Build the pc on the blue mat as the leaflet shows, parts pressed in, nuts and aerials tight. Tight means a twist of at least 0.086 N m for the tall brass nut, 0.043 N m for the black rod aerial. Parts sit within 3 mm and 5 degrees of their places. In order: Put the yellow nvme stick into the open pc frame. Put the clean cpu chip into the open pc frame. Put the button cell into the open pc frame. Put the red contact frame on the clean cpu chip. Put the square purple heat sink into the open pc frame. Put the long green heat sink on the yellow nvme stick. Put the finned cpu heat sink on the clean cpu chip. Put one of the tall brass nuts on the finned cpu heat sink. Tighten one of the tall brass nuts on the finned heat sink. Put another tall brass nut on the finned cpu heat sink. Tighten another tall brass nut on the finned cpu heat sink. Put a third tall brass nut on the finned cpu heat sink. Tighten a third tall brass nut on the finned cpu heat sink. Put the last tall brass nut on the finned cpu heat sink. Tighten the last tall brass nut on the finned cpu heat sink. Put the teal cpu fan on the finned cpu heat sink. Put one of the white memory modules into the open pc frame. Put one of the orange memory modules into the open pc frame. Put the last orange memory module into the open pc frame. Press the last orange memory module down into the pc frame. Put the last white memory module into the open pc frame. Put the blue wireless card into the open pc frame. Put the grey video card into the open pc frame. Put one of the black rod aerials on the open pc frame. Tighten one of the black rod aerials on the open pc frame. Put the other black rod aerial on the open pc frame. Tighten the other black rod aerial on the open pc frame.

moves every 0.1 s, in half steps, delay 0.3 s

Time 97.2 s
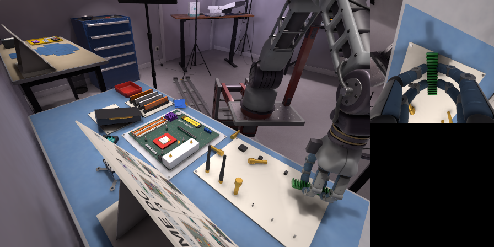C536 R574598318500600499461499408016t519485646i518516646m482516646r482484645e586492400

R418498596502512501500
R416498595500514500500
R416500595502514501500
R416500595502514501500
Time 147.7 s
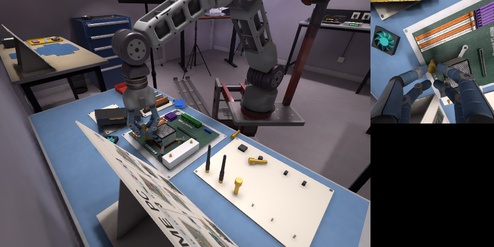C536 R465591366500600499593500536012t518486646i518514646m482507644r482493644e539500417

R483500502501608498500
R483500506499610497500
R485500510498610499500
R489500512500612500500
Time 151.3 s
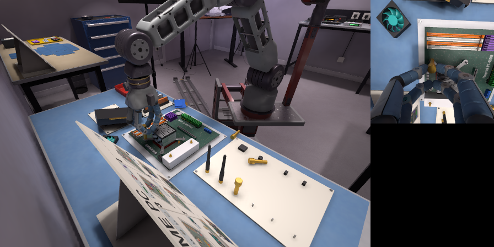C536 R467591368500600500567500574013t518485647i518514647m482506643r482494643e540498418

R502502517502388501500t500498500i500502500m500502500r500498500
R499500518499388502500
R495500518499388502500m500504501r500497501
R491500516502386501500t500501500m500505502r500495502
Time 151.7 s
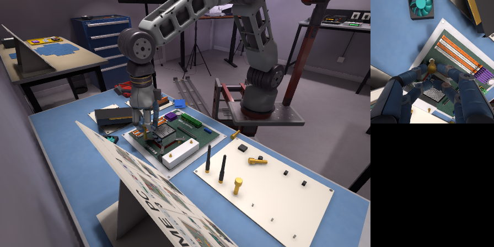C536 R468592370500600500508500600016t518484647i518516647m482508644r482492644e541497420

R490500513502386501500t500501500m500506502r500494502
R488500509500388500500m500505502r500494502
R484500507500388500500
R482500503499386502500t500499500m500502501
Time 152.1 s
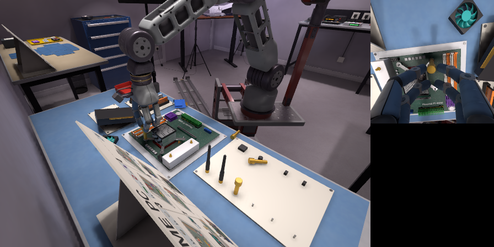C536 R467592374500600500431500572018t518483647i518517647m482512645r482488645e541496421

R481500501499386502500m500502501
R483500497502388501500m500502500r500499500
R485500494502388501500
R487500490499386502500r500499500
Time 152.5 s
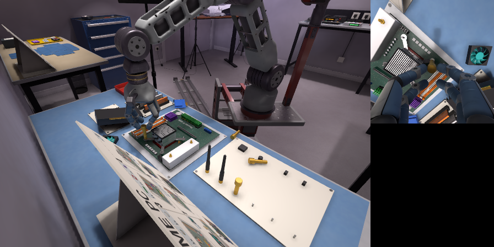C536 R464592375500600499400500498018t518483647i518517647m482516646r482484646e540497422

R488500489499386502500
R490500485502388501500
R494502483502388501500
R497500482499386502500
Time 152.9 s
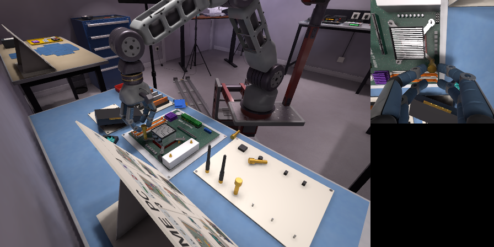C536 R460592374500600499435499424019t518482647i518517647m482518646r482483646e537499421

R502500485499386502500
R504500484500388500500
R509500484502388501500
R512500486501388503500
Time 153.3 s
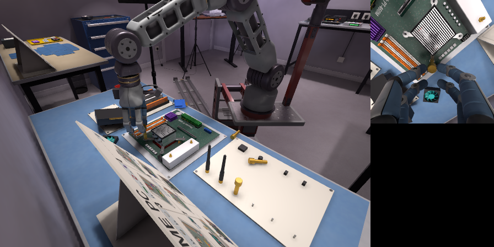C536 R459592370500600499513499401019t518482647i518517647m482518646r482483646e536501419

R515500490499386502500
R516500493500386500500
R516500496502388501500
R517500498501388503500
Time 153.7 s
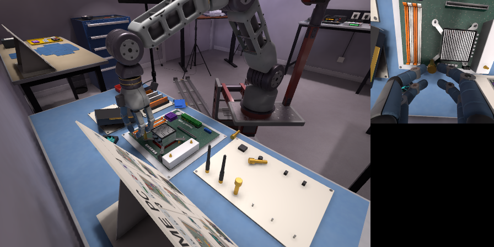C536 R461592367499600500582500442019t518482647i518517647m482518646r482483646e536502417

R515500502499394502500
R508498502500434500500
R503500502500476500500
R502500501500496500500
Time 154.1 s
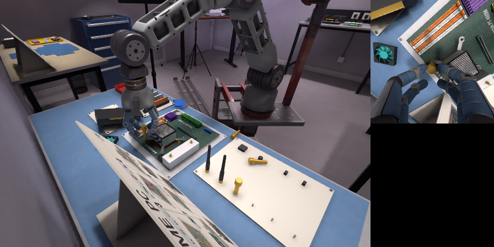C536 R465592366499600500598501522019t518482647i518517647m482518646r482483646e538500417

R500500500
Rt500502500i500498500m500499500r500501500
R500500500501502498500t500505500i500494500m500496500r500504500
R500500500t500505500
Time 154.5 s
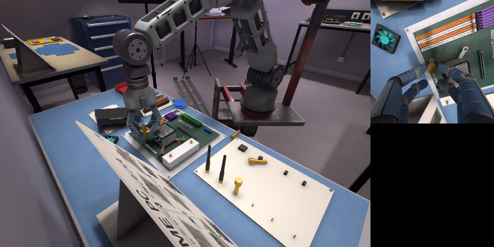C536 R466592367500600500591501541019t518482647i518517647m482518646r482483646e539499418

R500502500500502500500t500503500i500498500m500496500r500504500
R500502500500504500500i500497499m500499500r500501500
R498502499500506500500t500508497i500487495m500491497r500509497
R498502499500510500500t500515493i500478490m500482492r500518492
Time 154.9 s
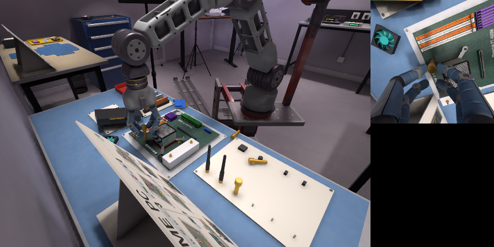C536 R466591367500600500592500540014t518485647i518515648m482515646r482486646e539500417

R498500499500518500500t500519491i500472486m500478488r500523488
R497500498500532500500m500484491r500516491
R489500499500566500500t500519491i500472486m500484492r500516491
R484500500501596498500
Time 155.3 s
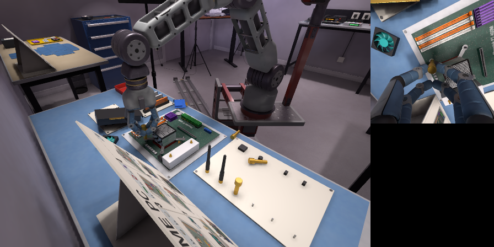C536 R465592367500600500594500534011t518486647i518514647m482506643r482494643e539500417

R483500502501610498500
R484500504500612500500
R483500509500614500500
R486500513500614500500
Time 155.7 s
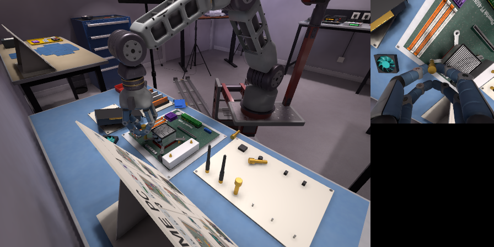C536 R463592366501600500598500481011t518487647i518513647m482506643r482495643e537501417

R489500515500614500500
R493500517500612500500
R495500518501612498500
R499500518501614498500
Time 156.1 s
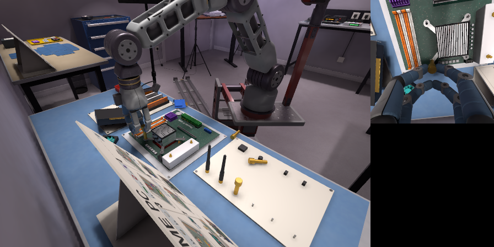C536 R460592368500600500551500414011t518487646i518513647m482506643r482495643e536502417

R503500518500614500500
R506500517500614500500
R510500515500614500500
R511498513500614500500
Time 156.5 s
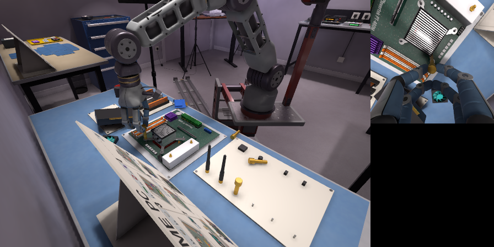C536 R460592372501600500470500405011t518487647i518513647m482505643r482495643e535502419

R515500511501614498500
R517500507501614498500
R517498503501614498500
R516498500500614500500
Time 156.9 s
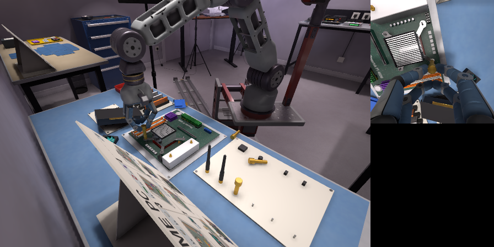C536 R462592374500600500409500458011t517486647i518513647m482505643r482495643e538499421

R516500496500614500500
R516500493501614498500
R513498489501614498500
R510498490501608498500
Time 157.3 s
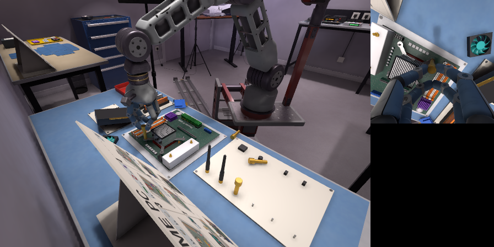C536 R465592375500600500408500540011t517486647i518513647m482506643r482495643e540497422

R509500492500582500500
R496500502500474500500
R496500507
Rt501519491i499473486
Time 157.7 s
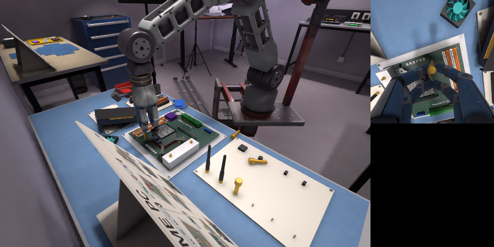C536 R468592372500600500464500593011t517486647i518513647m482505643r482495643e541497421

Ri499473486
Ri499473486
R501500498500506500500t500522490i499470484m500481490r500519490
R504500498499520502500t500522489i499469483m500480489r500520489
R505500496499530502500i499469483
